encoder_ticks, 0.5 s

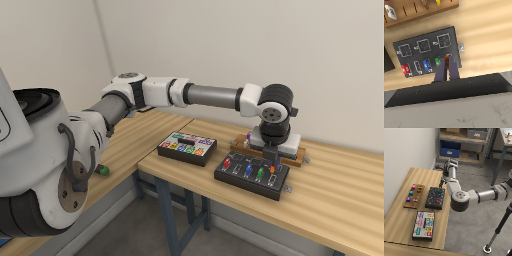R joints -33 90 92 117 110 87 -84, 708 -188 98, 33 1 -94, -1 -100 -1, 7. Torso joints 640. Camera 185 -286 496, 72 51 -47, 54 -84 -8
1676,3069,3090,3376,3300,3040,1089,7,640

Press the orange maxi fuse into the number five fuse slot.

1678,3058,3107,3378,3316,3031,1081,0,640
